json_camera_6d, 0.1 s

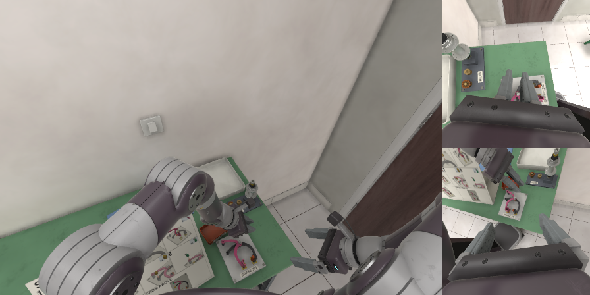R 236 284 611, -55 29 79, 62 -49 61, 94. L 104 285 779, 58 44 68, 19 74 -64, 20. Base. Camera 886, 0 -72 -70
{"right": {"position": [0.236, 0.284, 0.611], "rotation": [-0.561, -0.823, -0.091, 0.621, -0.491, 0.611], "gripper": 0.094}, "left": {"position": [0.104, 0.285, 0.779], "rotation": [0.788, -0.507, -0.350, 0.193, 0.743, -0.641], "gripper": 0.020}, "base": [0.000, 0.000, 0.000]}

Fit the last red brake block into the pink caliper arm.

{"right": {"position": [0.236, 0.284, 0.611], "rotation": [-0.562, -0.822, -0.091, 0.621, -0.492, 0.610], "gripper": 0.094}, "left": {"position": [0.082, 0.255, 0.798], "rotation": [0.848, -0.366, -0.383, 0.054, 0.778, -0.625], "gripper": 0.022}, "base": [0.000, 0.000, 0.000]}
